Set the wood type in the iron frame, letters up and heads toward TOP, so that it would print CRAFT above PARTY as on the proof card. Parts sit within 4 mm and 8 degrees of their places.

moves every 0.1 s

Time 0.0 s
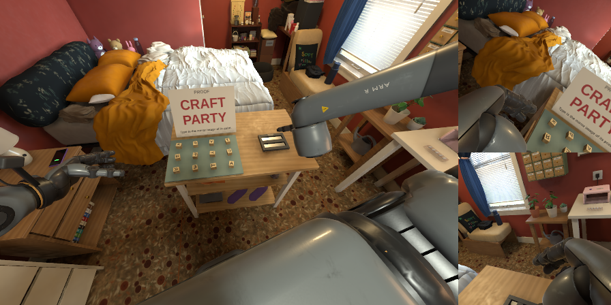C551 R562590354476565572596506526096t517487622i529606624m506607625r482607621e596496278 L419587312570551550569473432096t517513622i529394624m506393625r482393621e381556185 E478551

hold
B501500497
B503500489
B505500477
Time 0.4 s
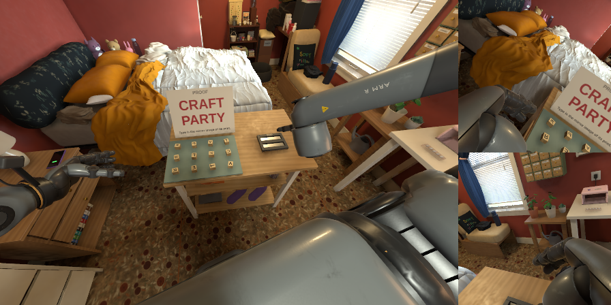C551 R562590354476565572596506526096t517487622i529606624m506607625r482607621e596496278 L419587312570551550569473432096t517513622i529394624m506393625r482393621e381556185 E478551

R501501501 B508500465
L501500502 B511500454
Re496496500 B514499445
R501500500 L501500502 B515499438
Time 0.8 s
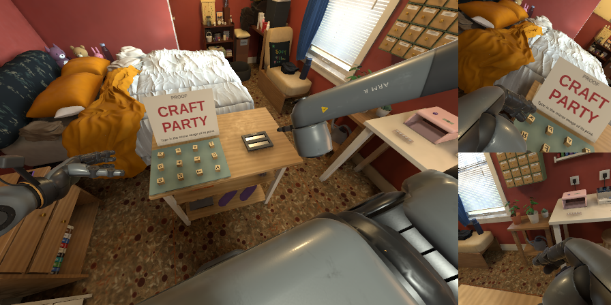C551 R563590354476565572596506526096t517487622i529606624m506607625r482607621e594496279 L419587312570551550569473433096t517513622i529394624m506393625r482393621e382556182 E478551

B517499432
B518499427
R501500500 B519499422
B520498419
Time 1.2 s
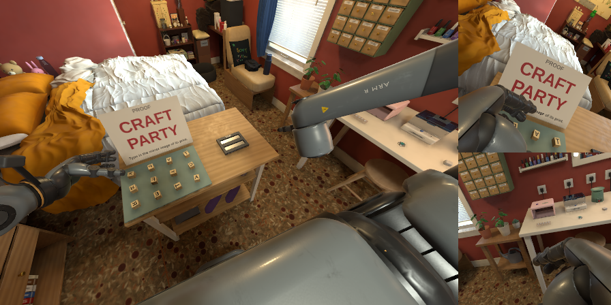C551 R563590354476565572596506526096t517487622i529606624m506607625r482607621e594495279 L419587313570551550568473432096t517513622i529394624m506393625r482393621e382556181 E478551

B520498419
B520498421
B519498425
B518499430
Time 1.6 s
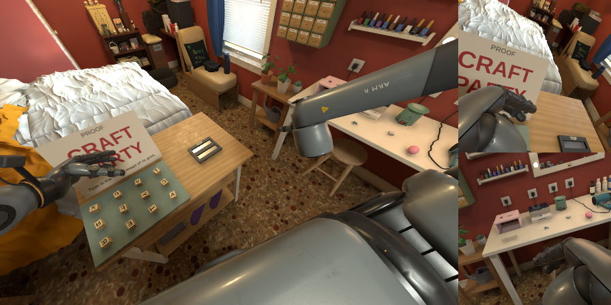C551 R563590354476565572596506526096t517487622i529606623m506607625r482607621e594495279 L419587312570551550568473432096t517513622i529394624m506393625r482393621e382556181 E478551

B516499436
B514499443
B512499450
B510499461
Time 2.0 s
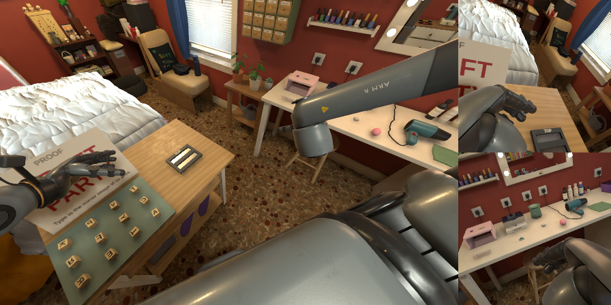C551 R563590354476565572596507526096t517487622i529606623m506607625r482607621e594495278 L419587312570551550568473432096t517513622i529394624m506393625r482393621e382556183 E478551

R499500499 B507499472
L499500498 B504499483
R498499500e505505501
hold
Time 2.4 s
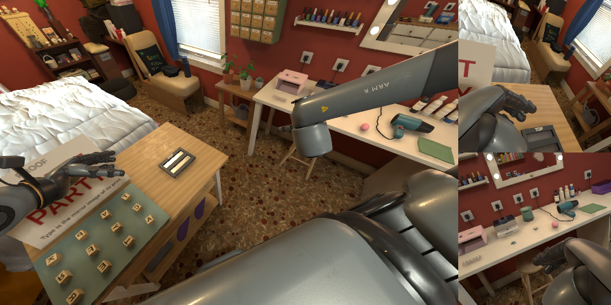C551 R562590354476565572596507526096t517487622i529606623m506607625r482607621e596496277 L419587312570551550568473433096t517513622i529394624m506393625r482393621e381556185 E478551

hold
R501500500
hold
hold
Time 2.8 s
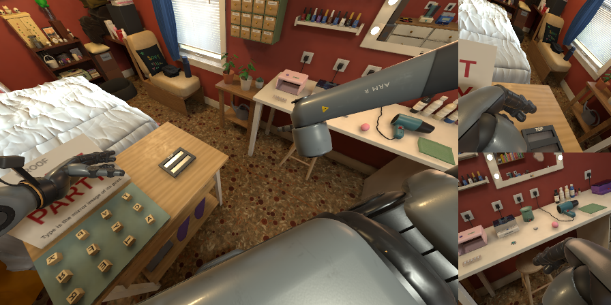C551 R563591354476565572596506526096t517487622i529606623m506607625r482607621e596496278 L419587312570551550569473433096t517513622i529394624m506393625r482393621e381556185 E478551

hold
B500500500
E509501
E533504
E567508
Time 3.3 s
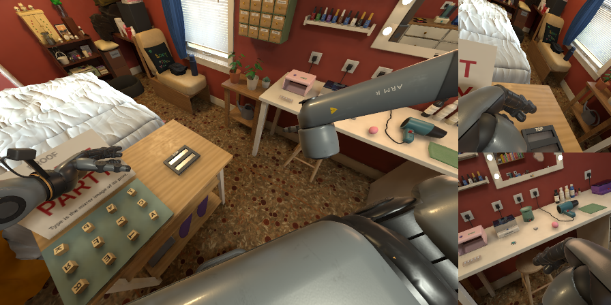C552 R571590350481565574598506519096t517487622i529606623m506607625r482607621e599496271 L425587318573551545564473428096t517513622i529394624m506393625r482393621e378556194 E482552

E599512
E622515
E630517
E622516
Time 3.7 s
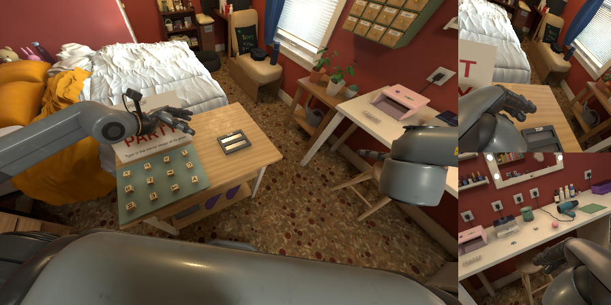C555 R620589302519565574595506470096t517487622i529606623m506607625r482607621e607495219 L477586345586551504521473406096t517513622i529394624m506393625r482393621e376554259 E511555

E599513
E564508
hold
hold
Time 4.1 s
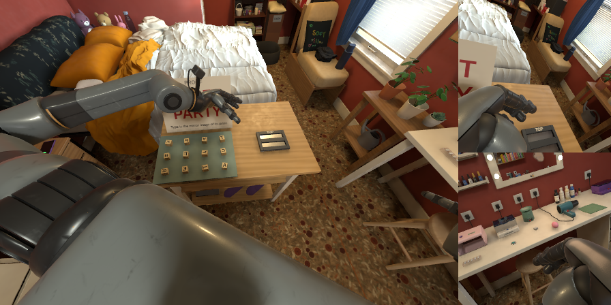C557 R635588267539565566583506445096t517487622i529606623m506607625r482607621e599494191 L509585348584551480494473404096t517513622i529394624m506393625r482393621e388554293 E527557

hold
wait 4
Lm500504500
Lm500524498r501516502
Lm500550481r504543493
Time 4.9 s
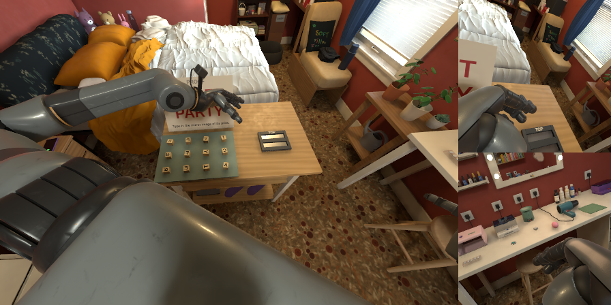C557 R635588266539565565583506444096t517487622i529606623m506607625r482607621e599494190 L510585348584551480493473404096t517513622i529394624m506401625r482396622e389554294 E527558

Li500501500m500555457r505562466
Lm500535457r503548449
Lm500513473r501523458
Lm500503492
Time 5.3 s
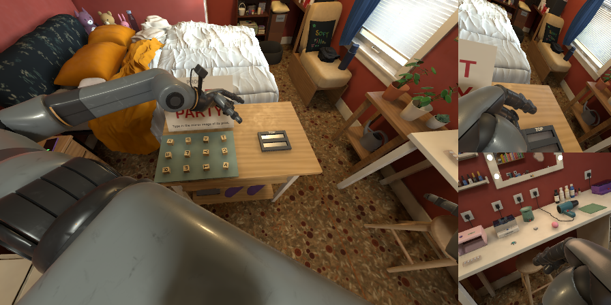C557 R635588266539565565583506444096t517487622i529606623m506607625r482607621e599494190 L510585348584551480493473404071t517513622i529395624m506454582r487459581e389554294 E527558

Lm500502495r500501493
Lr500500495
L500500499499500499500m500500497
L502498498497499497500
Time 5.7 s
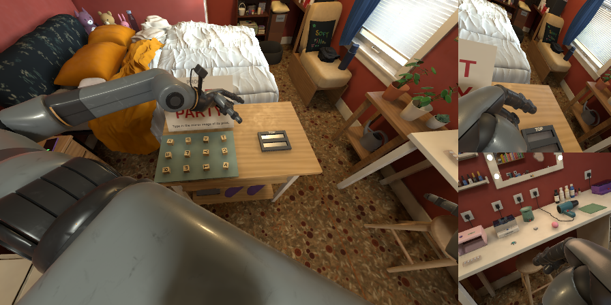C557 R635588266539565565583506444096t517487622i529606623m506607625r482607621e599494190 L510585348584550479493472404071t517513622i529395624m506456575r487460567e389554294 E527558

L504496496493498494500
L506494493489497490500e500508497
L508491492485495486500e498509495
L509488491480493483500e500512495
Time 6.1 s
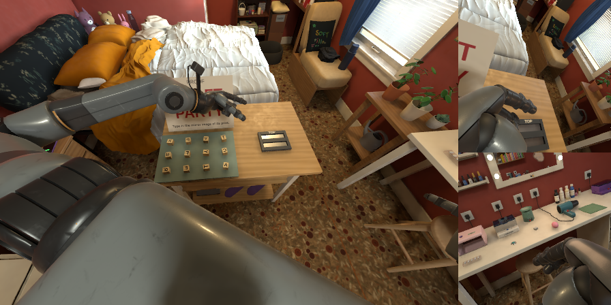C557 R635588266539565565583506444096t517487622i529606623m506607625r482607621e599494190 L513582345591535477493459409071t517513622i529395624m506456575r487460567e389557293 E527558

L509485492475492479500e500517493
L508482494471491476500e500520491
L506479497467490473500e501522490
L503478501463489471500e502525488
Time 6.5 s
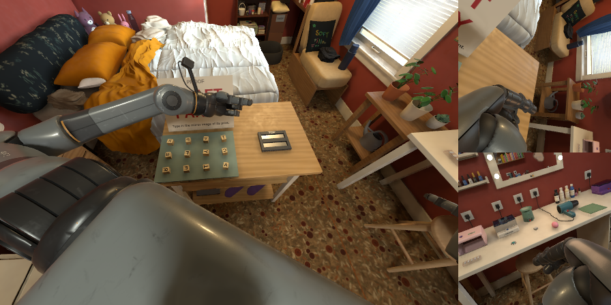C557 R635588266539565565583506444096t517487622i529606623m506607625r482607621e599494190 L516573343598493484484428433071t517513622i529395624m506456575r487460567e389564289 E527558

L499479506459488469500e504527486
L495481511455488467500e506529484
L491486517451488466500e507530483
L487494522447488464500e509531481
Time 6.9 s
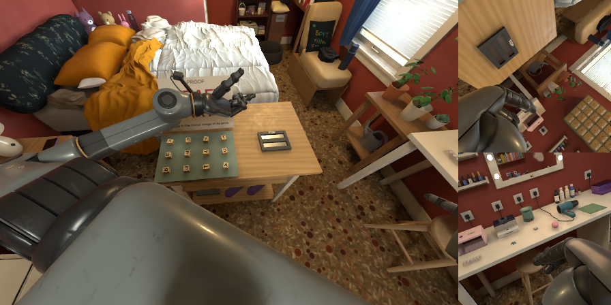C557 R635588266539565565583506444096t517487622i529606623m506607625r482607621e599494190 L514563349583450523452414484071t517513622i529395624m506456575r487460567e391576283 E527558

L484504525443487463500e511532479
L481517527438487461500e514533477
L481533526431486458500
L483548521427486456500
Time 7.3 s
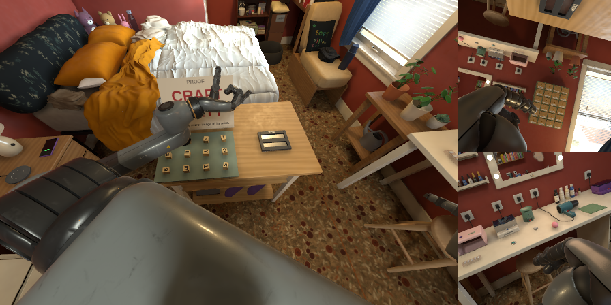C557 R635588266539565565583506444096t517487622i529606623m506607625r482607621e599494190 L505571362544464583412465532071t517513622i529395624m506456575r487460567e396589274 E527558

L487556513429485458500
L491556505434484462500
L493551499441483467500e521520478
L494545495448482470500e518516481
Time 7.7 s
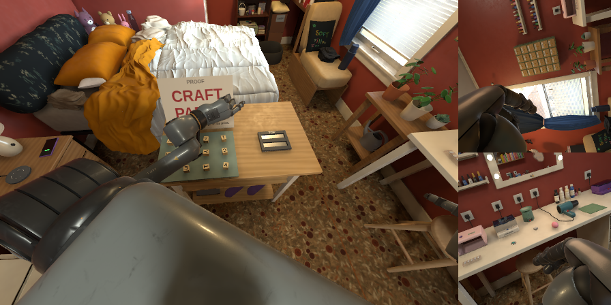C557 R635588266539565565583506444096t517487622i529606623m506607625r482607621e599494190 L499597366521539590410543503071t517513622i529395624m506456575r487460567e406601263 E527558

L493540493454480473500e518514483
L492536491458479474500e518513483
L491531490461477476500e517511484
L491527490464476477500e517509486
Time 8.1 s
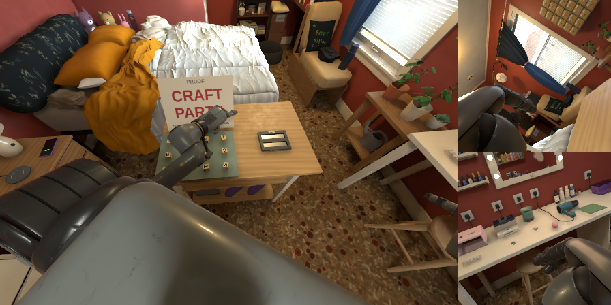C557 R635588266539565565583506444096t517487622i529606623m506607625r482607621e599494190 L497613362521576561435557451071t517513622i529395624m506456575r487460567e413606255 E527558

L491524490468475479500e517508487
L491522490471475480500e516508488
L492519490474475481500e515507489
L492517490477476483500e514505490
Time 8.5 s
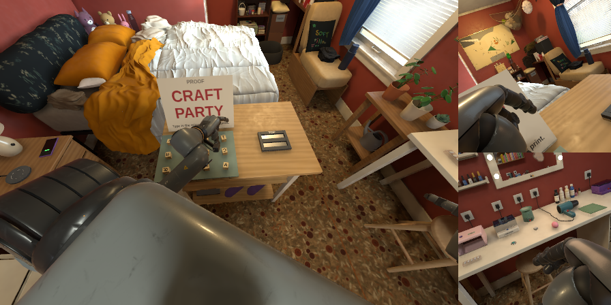C557 R635588266539565565583507444096t517487622i529606623m506607625r482607621e599494190 L492625356533590528483535408071t517513622i529395624m506456575r487460567e420609250 E527558

L493515490479477485500e514504491
L494513491482479487500e512504492
L494511492484481489500e511503494
L495510493487483491500e509503494
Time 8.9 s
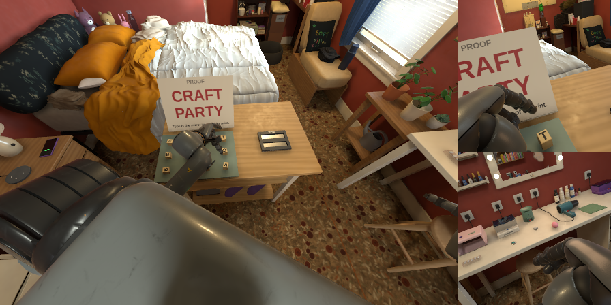C557 R635588266539565565583506444096t517487622i529606623m506607625r482607621e599494191 L490631351545588515518508402071t517513622i529395624m506456575r487460567e425611246 E527558

L495508494489486492500e508502495
L496506494492489494500e506502496
L498503496494492496500e504501498
L499502498496495498500e503501500
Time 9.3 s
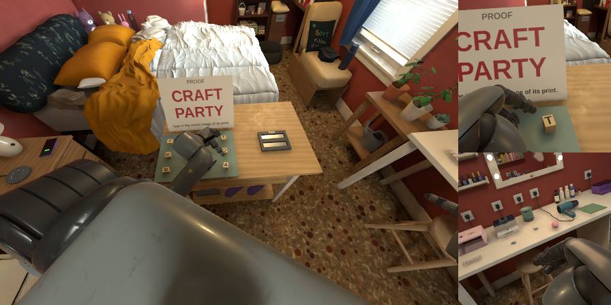C557 R635588266539565565583506444096t517487622i529606623m506607625r482607621e599494190 L489633349550586513535494406071t517513622i529395624m506456575r487460567e428612244 E527558

L499501499498497499500
hold
L500500500
hold
Li500501501
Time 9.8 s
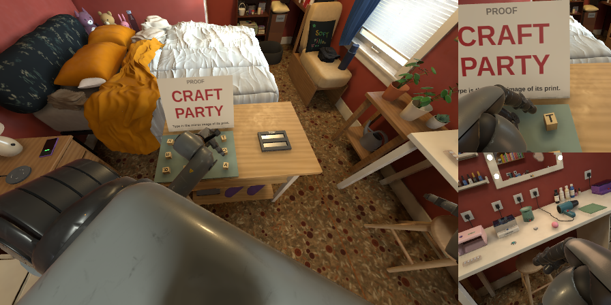C557 R635588266539565565583506444096t517487622i529606623m506607625r482607621e599494190 L488634348551585512538491408071t517513622i529395624m506456575r487460567e429612244 E527558

Lt500494502i499511502
L500501500t500489502i498517502
L500502500t500488501i499514500
L501504500t500488500i499509499
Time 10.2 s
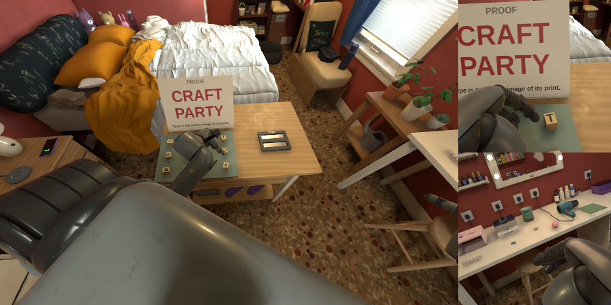C557 R635588266539565565583506444096t517487622i529606623m506607625r482607621e599494190 L488634348551585512538491408053t517503624i527411625m506456575r487460567e429612243 E527558

L501505501t500490500i499509500
L501505501t500488500i499512500
L500506501t500488500i499512500
L500507501t500490500i500505500
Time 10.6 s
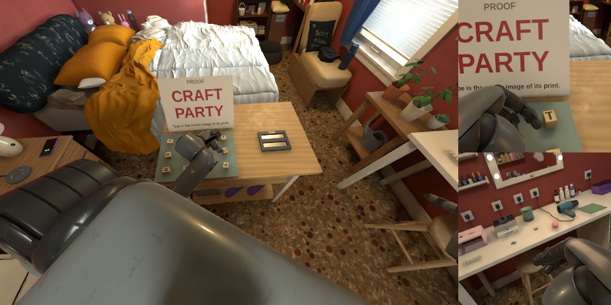C557 R635588266539565565583506444096t517487622i529606623m506607625r482607621e599494190 L489637349551585512538491408031t517488624i526425625m506456575r487460567e429612243 E527558

L501507501t500496500
L501508501t500497500i499507499m500500499r500499499
L501508501t500502500i500502500m500500499r500499500
L501508501t500497500m500501500
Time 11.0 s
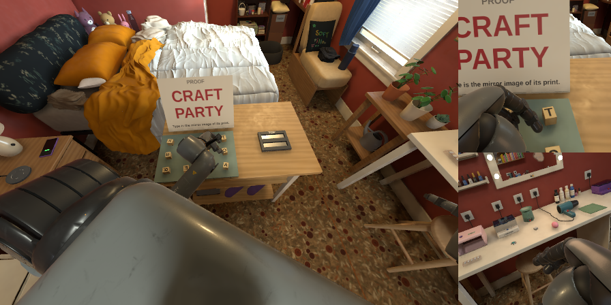C557 R635588266539565565583506444096t517487622i529606623m506607625r482607621e599494190 L489640349551585512538491408026t517485624i526428625m506456574r487459566e430612243 E527558

L501508501t500493499i500504499m500501500
L501508501t501485498i499513497m500500497r500500497
L501507501t500499500i500501500m500499500r500501500
L500506501i500494501
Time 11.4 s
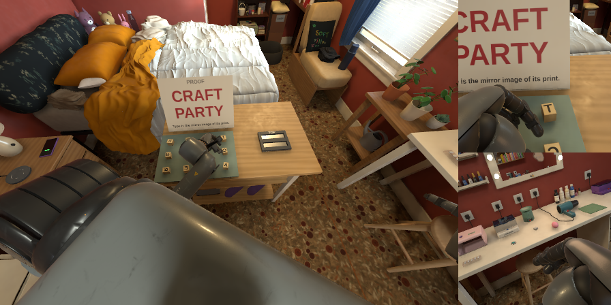C557 R635588266539565565583506444096t517487622i529606623m506607625r482607621e599494190 L489643350551585512538491408012t518475623i525436623m506456573r487459565e430612243 E527558

L500505500t499506501m500500502r500500502
L500505500
L501504500
hold
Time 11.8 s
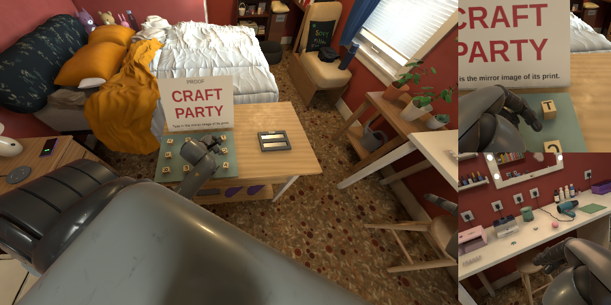C557 R635588266539565565583506444096t517487622i529606623m506607625r482607621e599494190 L490645350551585512538491408023t517481624i526427625m506456575r487460567e431612243 E527558

L500501501
hold
hold
L500501500
L503505500
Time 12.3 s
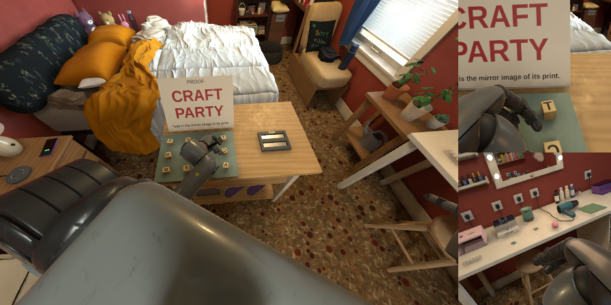C557 R635588266539565565583506444096t517487622i529606623m506607625r482607621e599494190 L490646350551585512538491408023t517481624i526427625m506456575r487460567e431612243 E527558

L507509501501501500500e500501504
L508511502e495501508
L507511502e497501507
L506510501e498500506
